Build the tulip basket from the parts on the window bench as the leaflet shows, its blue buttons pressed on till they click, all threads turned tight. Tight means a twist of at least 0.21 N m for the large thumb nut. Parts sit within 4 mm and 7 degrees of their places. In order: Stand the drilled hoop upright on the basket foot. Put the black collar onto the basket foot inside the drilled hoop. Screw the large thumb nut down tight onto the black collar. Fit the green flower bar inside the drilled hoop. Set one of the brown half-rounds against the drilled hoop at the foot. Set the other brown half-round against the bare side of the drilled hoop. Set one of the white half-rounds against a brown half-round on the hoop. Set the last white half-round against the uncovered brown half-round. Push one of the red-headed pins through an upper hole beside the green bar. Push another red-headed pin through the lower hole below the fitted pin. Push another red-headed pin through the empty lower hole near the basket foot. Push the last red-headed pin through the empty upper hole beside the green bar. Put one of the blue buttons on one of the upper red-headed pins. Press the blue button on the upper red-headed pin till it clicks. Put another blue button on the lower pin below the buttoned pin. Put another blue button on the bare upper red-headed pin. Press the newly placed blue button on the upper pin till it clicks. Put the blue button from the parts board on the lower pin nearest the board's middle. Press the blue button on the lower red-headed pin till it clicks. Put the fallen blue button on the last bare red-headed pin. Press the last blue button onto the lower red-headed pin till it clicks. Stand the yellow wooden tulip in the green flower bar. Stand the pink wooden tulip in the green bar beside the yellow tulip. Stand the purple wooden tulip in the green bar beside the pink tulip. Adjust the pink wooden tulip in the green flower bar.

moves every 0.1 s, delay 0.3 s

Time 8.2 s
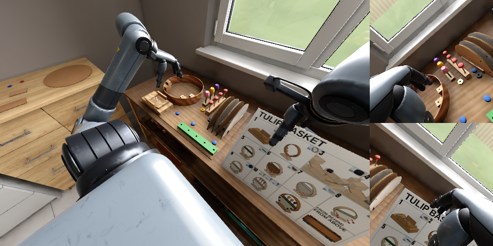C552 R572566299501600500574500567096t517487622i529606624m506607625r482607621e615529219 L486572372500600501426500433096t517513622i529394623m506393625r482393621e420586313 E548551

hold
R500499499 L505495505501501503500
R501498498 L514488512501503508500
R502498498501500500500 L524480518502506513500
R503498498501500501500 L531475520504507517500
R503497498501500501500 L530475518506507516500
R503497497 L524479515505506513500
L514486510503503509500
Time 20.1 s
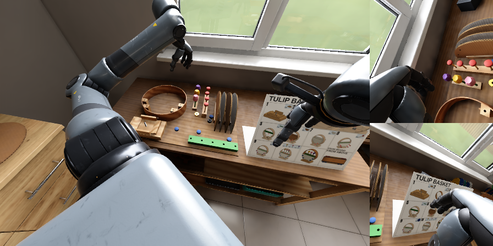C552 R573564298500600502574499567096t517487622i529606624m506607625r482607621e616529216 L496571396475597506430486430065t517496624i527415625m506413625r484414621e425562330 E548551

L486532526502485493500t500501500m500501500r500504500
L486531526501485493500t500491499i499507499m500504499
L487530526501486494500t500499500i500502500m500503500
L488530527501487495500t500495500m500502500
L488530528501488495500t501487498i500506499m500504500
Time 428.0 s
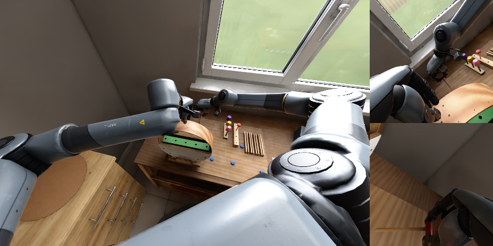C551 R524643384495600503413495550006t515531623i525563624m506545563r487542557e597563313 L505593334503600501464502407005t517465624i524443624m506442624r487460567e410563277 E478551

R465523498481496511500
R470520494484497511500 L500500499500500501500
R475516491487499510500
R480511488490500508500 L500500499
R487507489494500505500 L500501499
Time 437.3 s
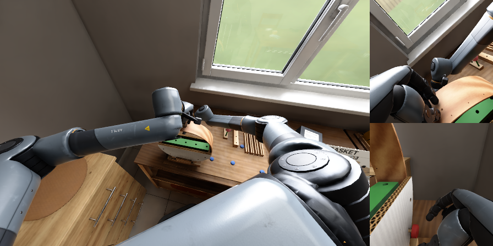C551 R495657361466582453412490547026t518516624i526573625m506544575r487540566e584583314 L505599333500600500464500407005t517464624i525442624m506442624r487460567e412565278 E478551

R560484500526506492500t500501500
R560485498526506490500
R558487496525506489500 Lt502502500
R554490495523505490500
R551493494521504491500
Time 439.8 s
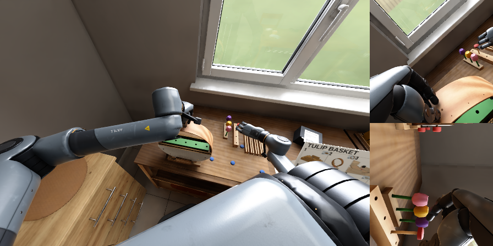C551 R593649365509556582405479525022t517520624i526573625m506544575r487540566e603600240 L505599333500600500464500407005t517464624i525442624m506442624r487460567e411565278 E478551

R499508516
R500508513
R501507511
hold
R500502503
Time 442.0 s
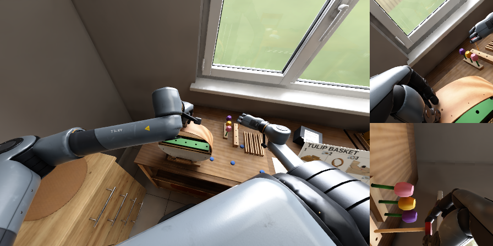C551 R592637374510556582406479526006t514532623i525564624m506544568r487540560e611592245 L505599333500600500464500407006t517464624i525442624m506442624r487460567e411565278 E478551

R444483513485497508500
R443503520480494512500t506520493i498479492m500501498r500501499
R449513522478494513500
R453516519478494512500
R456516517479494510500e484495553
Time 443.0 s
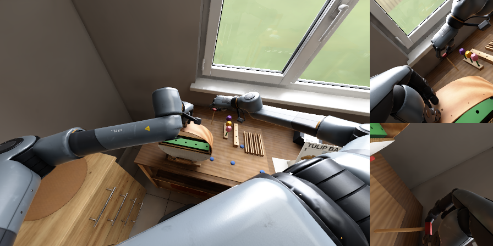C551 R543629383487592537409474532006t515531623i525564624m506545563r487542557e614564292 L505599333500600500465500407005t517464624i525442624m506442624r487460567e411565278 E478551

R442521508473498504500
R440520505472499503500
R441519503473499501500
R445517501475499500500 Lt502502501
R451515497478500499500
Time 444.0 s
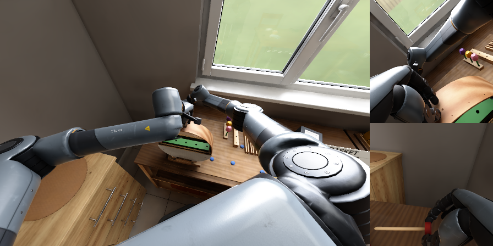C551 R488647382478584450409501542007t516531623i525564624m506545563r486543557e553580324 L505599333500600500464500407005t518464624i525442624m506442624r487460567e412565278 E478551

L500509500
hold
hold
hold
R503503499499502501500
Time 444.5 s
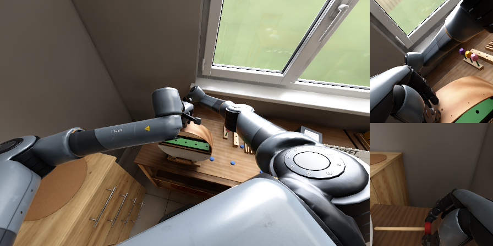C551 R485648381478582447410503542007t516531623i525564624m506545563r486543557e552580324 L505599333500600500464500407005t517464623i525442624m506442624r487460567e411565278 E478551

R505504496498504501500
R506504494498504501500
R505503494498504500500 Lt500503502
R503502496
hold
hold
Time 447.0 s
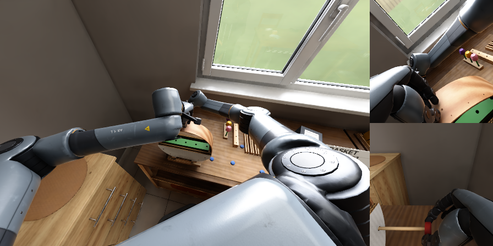C551 R486649373474581447412504548007t517531623i525564624m506545563r486543557e566582322 L505599333500600500464500407006t517464623i525442624m506442624r487460567e411565278 E478551

Lt500503502
hold
hold
hold
hold
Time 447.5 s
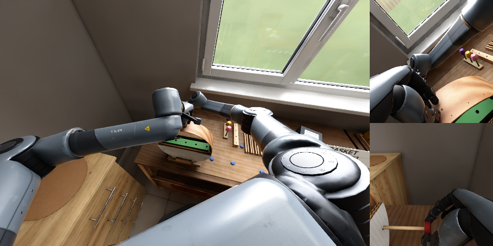C551 R486649371474581447412504548007t517531623i525564624m506545563r486543557e567582321 L505599333500600500464500407005t517464624i525442624m506442624r487460567e411565278 E478551

R498500494500501500500
R496500486
R495501481
R495501478t504515496i498485495r500500499
R495501478t504508498i499491498 Lt501504500
R495501481
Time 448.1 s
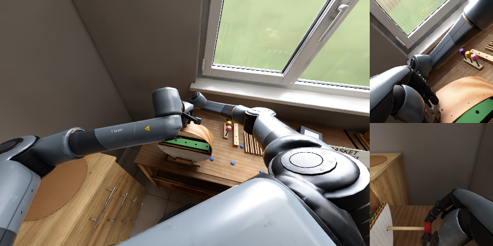C551 R485649367474581447413504549007t517531623i525564624m506545563r486543557e572582320 L505599333500600500464500407005t517464624i525442624m506442624r487460567e411565278 E478551

R496500486t504509498i499491497
R498501491
R499501495
Rt503511497i499490497
Rt504513496i499487496
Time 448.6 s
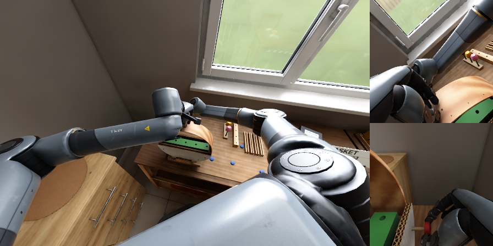C551 R483649357474581447413504549008t518530623i525564625m506545563r486543556e578581318 L505599333500600500464500407006t517464623i525442624m506442624r487460567e411565278 E478551

Rt504515496i499485495
Rt504517495i499482494
Rt504519494i498480493 Lt500503501
Rt504521492i498478491
hold
Lt500503502
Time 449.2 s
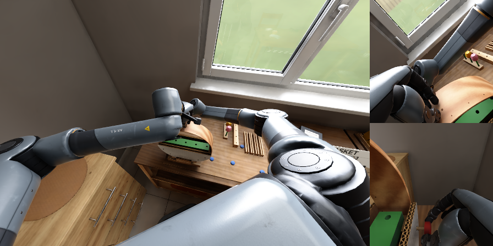C551 R482649356474581447413504549007t517531623i525564625m506545563r486543556e578581318 L505599333500600500464500407006t517464623i525442624m506442624r487460567e411565278 E478551

R499500497t505521493
R498500494
R499501495
hold
hold
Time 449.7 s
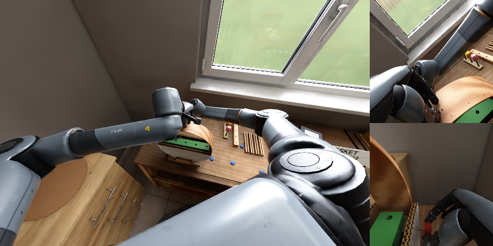C551 R482649354474581447413504549007t516531623i525564624m506545563r486543556e579581318 L505599333500600500464500407005t517464624i525442624m506442624r487460567e411565278 E478551

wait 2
Rt503511497i499489497
Rt499500500i500499500 Lt500503500
Rt500499500i500501500
Rt500499500i500501500
Rt500498500i500501500
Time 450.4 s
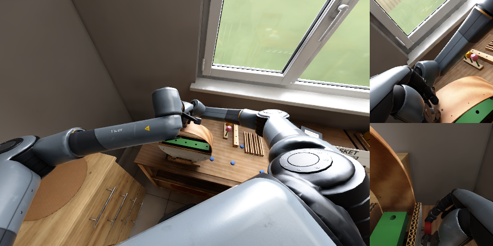C551 R482649354474581447413504549008t516530623i525565625m506545563r486543556e579581317 L505599333500600500464500407005t517464624i525442624m506442624r487460567e411565278 E478551

Rt500498500i500502500 Lt501503501
Rt501491500i501507500m500499504r500499504
Rt501492500m500498507r500497506
Ri500503500m500498507r500497507
Rt501494501m500500506r500499506
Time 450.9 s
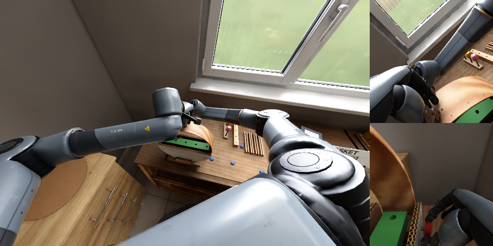C551 R482649354474581447413504549014t516527623i526569625m506545564r486543557e579581317 L505599333500600500464500407005t517464623i525442624m506442624r487460567e411565278 E478551

R501498505m500501505r500500504 L500506500
R504495515t502495501r500500503 L500501500
R508492522499500501500t501498500m500500502 L500496500
R513491523498499503500t500501500r500500501 L500490500t500503501
R517491519497498504500 L500486500t499499500
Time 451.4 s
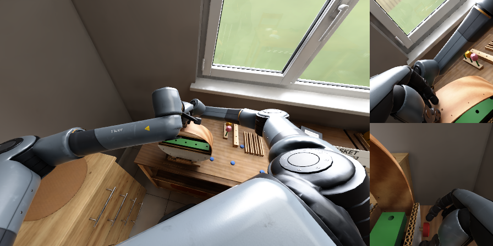C551 R483648357474581447413504549023t517519624i526572625m506544574r487540566e578580318 L505599333500600500465500406006t517464624i525442624m506442624r487460567e411565278 E478551

R518492515496497504500t500502500 L500486500
R514495511497497504500t500501500 L500490500t500498499
L500496500
R501500501
hold
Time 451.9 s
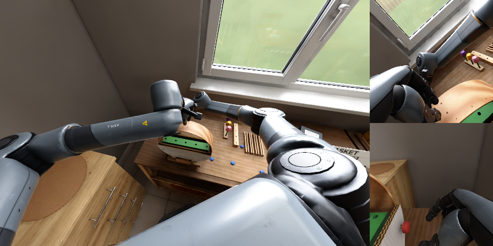C551 R491644366471576441411501545021t517520624i526572625m506544575r487540567e575581319 L505593333500600500465500406006t517465624i525442624m506442624r487460567e411563278 E478551

hold
hold
hold
R500501499
hold
hold
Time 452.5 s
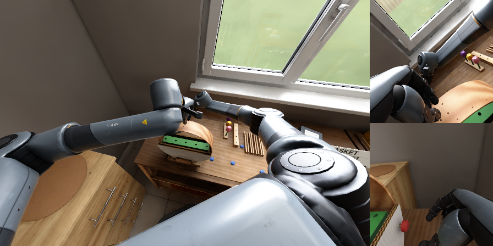C551 R491644366471575441411500545021t517520624i526572625m506544575r487540567e575581319 L505593333500600500465500407006t517465623i525442624m506442624r487460567e411562278 E478551

hold
Rt504502500i500504500m500500501
Rt529517498i502522499m500499515r500500507
Rt548537486i504544492m500529545r500509532
Rt546555469i506559476m500581542r497549552
Rt519561457i505546474m500601511r492592530
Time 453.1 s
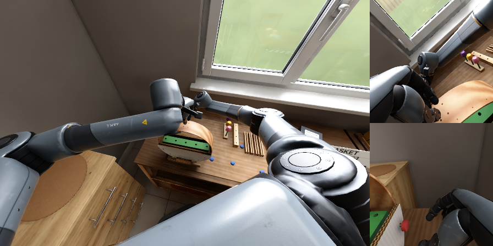C551 R491644366471575441411500545021t527524624i526579625m506543579r487540568e575581319 L505593333500600500465500407006t517465623i525442624m506442624r487460567e411562278 E478551

Rt493548464i503524482m500574485r492589498
Rt486527480i501509491r495552480
Rt491510494m500510491
Rt495504498m500507493r499507494
R504500500499503500500t495503499i500501499r499505496
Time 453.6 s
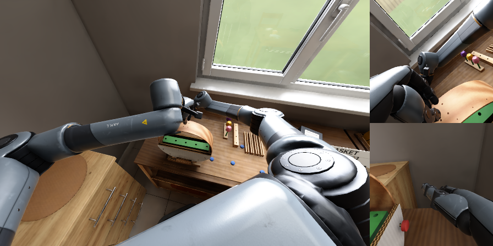C551 R491644366471575441411500545028t564599576i533641599m506646608r479636605e575581319 L505593333500600500465500407006t517465623i525442624m506442624r487460567e412562278 E478551

R511502501496508499500t496502499r500504496
R520503502494514500500
R527503501493519502500t500500499
R533501499493523502500
R535497496494526503500
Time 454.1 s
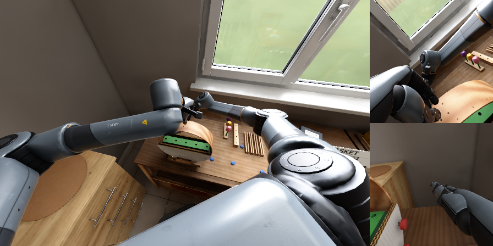C551 R495645366464573441417503555028t558603574i533643596m506653601r478644597e581581316 L505593333500600500465500407006t517465623i525442624m506442624r487460567e412562278 E478551

R535493494495527502500
R535490493495527501500t500500501
R533488492494527499500
R532487491493526497500
R531486492492526496500e525454484
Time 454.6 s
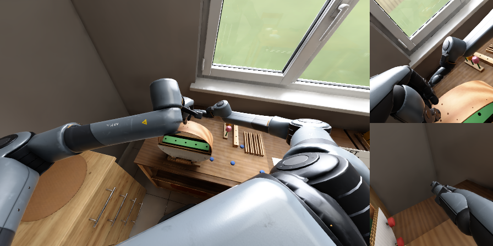C551 R513642365437566459452508587029t559603574i533643597m506653601r478644597e604576300 L505593333500600500464500407006t517465623i525442624m506442624r487460567e411563278 E478551

R530487492491525495500e517446491
R529489492490524494500e509445496
R529490492489524494500e503447497
R529490493488524494500e499453496
R529492494487524494500
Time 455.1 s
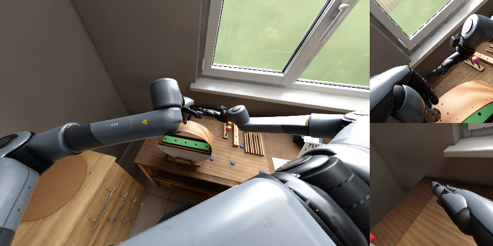C551 R529635361428567483500525597029t559603574i533643597m506653601r478644597e616550292 L505593333500600500465500407006t517465623i525442624m506442624r487460567e411562278 E478551

R529495493486523494500
R529496494486522495500
R528498494485522496500
R526499495485523497500
R525500496485523497500
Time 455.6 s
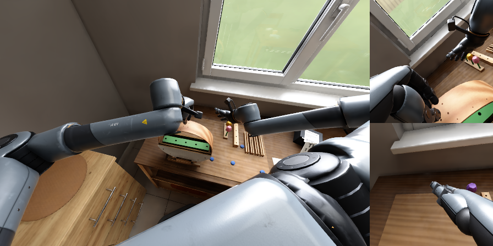C551 R546631359431572498545545577029t559603574i533643597m506653601r478644597e616530288 L505593333500600500465500407006t517465623i525442624m506442624r487460567e412562278 E478551

R525502498485522498500
R526505499486522500500
R526508500487523501500
R526511499486524501500
R526514499487524503500
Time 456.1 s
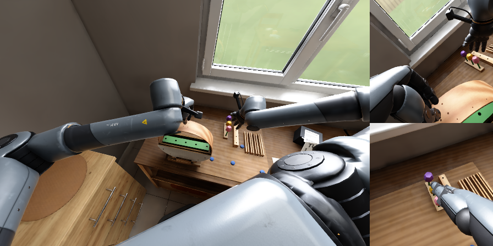C551 R561632357435576507573559535029t559603574i533643597m506653601r478644597e615525286 L505593333500600500465500407006t517465623i525442624m506442624r487460567e412562278 E478551

R525518500488523504500
R523523500490522504500
R519525501493518504500
R513525500495513504500
R508519500497508502500
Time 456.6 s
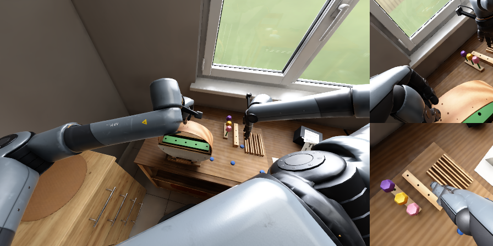C551 R575641357436575519574566487029t559603574i533643597m506653601r478644597e615529289 L505593333500600500465500407006t517465623i525442624m506442624r487460567e412562278 E478551

R503509500
hold
hold
hold
hold
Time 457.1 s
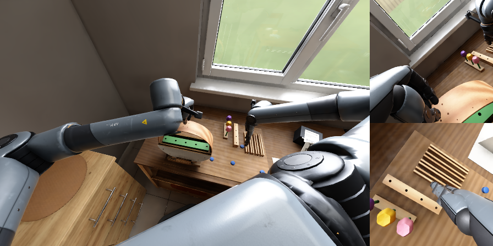C551 R579649357436573523569568474029t559603574i533643597m506653601r478644597e615533291 L505593333500600500465500406006t517465623i525442624m506442624r487460567e411562278 E478551

hold
hold
R500499500
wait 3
R499513501500501500500
R499526502
R499526502
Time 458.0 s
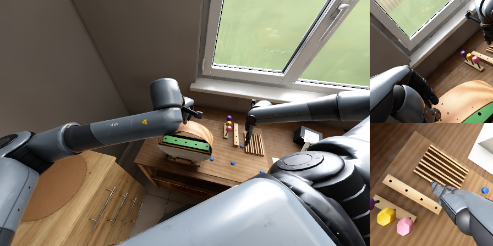C551 R579648357436573523569568474029t559603574i533643597m506653601r478644597e615533291 L505593333500600500465500407006t517465623i525442624m506442624r487460567e411562278 E478551

R499518501
R498512498501500500500
R496509493
R493504486
R492501481
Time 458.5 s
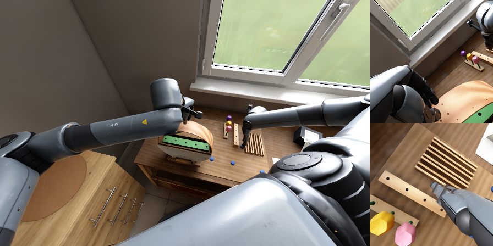C551 R578659357436573524568568474029t559603574i533643597m506653601r478644597e614542294 L505593333500600500465500407006t517465623i525442624m506442624r487460567e411562278 E478551

R494500478
R496500476
R498500475
R498500476
R499500485
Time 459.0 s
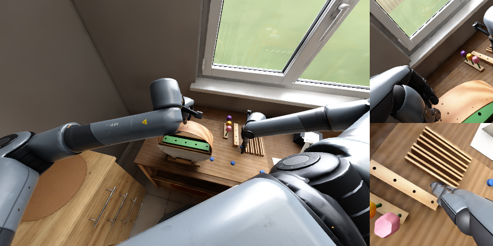C551 R575660347436573524569568474029t559603574i533643597m506653601r478644597e616539292 L505593333500600500465500407006t517465623i525442624m506442624r487460567e411562278 E478551

hold
hold
hold
hold
R500487500
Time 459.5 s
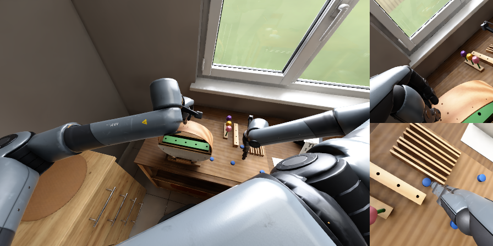C551 R575661341436573524568568474029t559603574i533643597m506653601r478644597e616537290 L505593333500600500465500407006t517465623i525442624m506442624r487460567e411562278 E478551

R500475500
R500471500
R499474499
R499484500
hold
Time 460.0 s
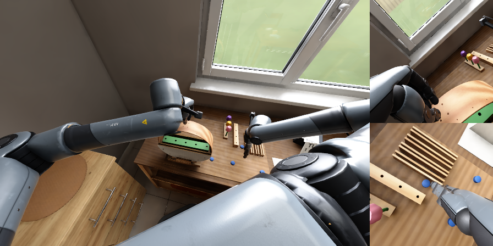C551 R575652341436573525568568474029t559603574i533643597m506653601r478644597e616530287 L505593333500600500465500407006t517465623i525442624m506442624r487460567e411562278 E478551

hold
hold
R503498508499498501500
R506496517499497502500
R507495524500495503500
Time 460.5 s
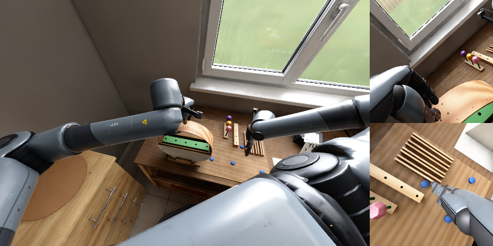C551 R574648341436573524568568474029t559603574i533643597m506653601r478644597e615526286 L505593333500600500465500407006t517465623i525442624m506442624r487460567e411562278 E478551

R507495527500494503500
R506497524501494503500
R504499518501495503500
R502500509
R501500502500499500500
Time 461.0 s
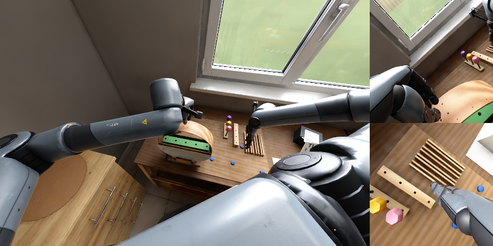C551 R578646352431570518567572480029t559603574i533643597m506653601r478644597e615530289 L505593333500600500465500407006t517465623i525442624m506442624r487460567e411562278 E478551

R500500500
hold
hold
hold
R500513499
R501525499
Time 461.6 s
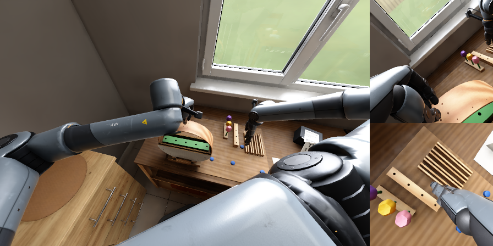C551 R578646355429569516567572482029t559603574i533643597m506653601r478644597e615531290 L505593333500600500465500406006t517465623i525442624m506442624r487460567e411562278 E478551

R501526499
R500520499
R499515499
R499511498
R496507494
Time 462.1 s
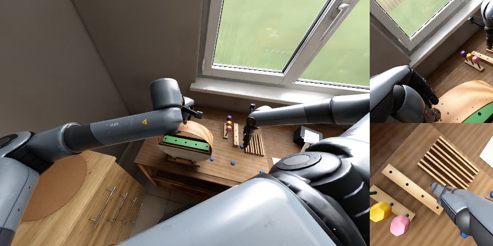C551 R578656354429569516566573482029t559603574i533643597m506653601r478644597e615538292 L505593333500600500465500407006t517465623i525442624m506442624r487460567e411562278 E478551

R494503489
R493502483
R493502480
R495502478
R497501477
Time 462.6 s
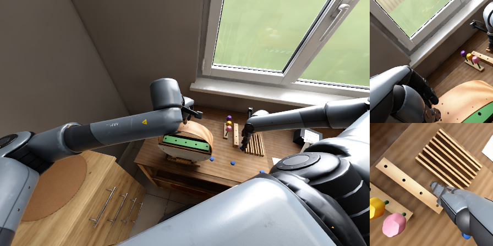C551 R577659351430570516567572482029t559603574i533643597m506654601r478644597e616539292 L505593333500600500465500407006t517465623i525442624m506442624r487460567e412562278 E478551

R498501477m500499501
R499500479
R499499487
hold
R500500500
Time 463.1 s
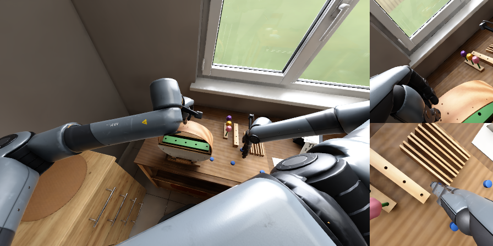C551 R575660339429569516567572482028t559603574i533643597m506653602r478644597e616535289 L505593333500600500465500407006t517465623i525442624m506442624r487460567e411562278 E478551

hold
hold
hold
R500488500
R500476500
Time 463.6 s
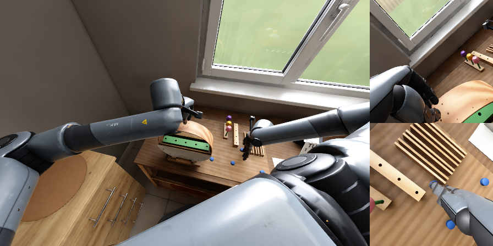C551 R575660338429569516566573482028t559603574i533643597m506653602r478644597e616535289 L505593333500600500465500407006t517465623i525442624m506442624r487460567e411562278 E478551

R499471500
R499473499
R499484500
R499495500
R500500500
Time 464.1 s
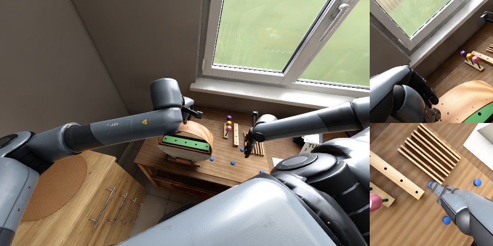C551 R575649338429569517567572482028t559603574i533643597m506653602r478644597e616525285 L505593333500600500465500407006t517465623i525442624m506442624r487460567e412562278 E478551

hold
hold
hold
R502498510500497501500
R504496519501494501500
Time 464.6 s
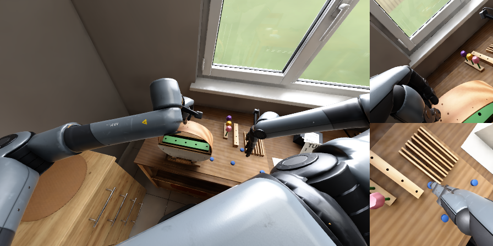C551 R574647338429569516566573482028t559603574i533643597m506653602r478644597e615524285 L505593333500600500465500407006t517465623i525442624m506442624r487460567e411562278 E478551

R504496522502493502500
R504497519502493502500
R502498511501495501500
hold
R500499500
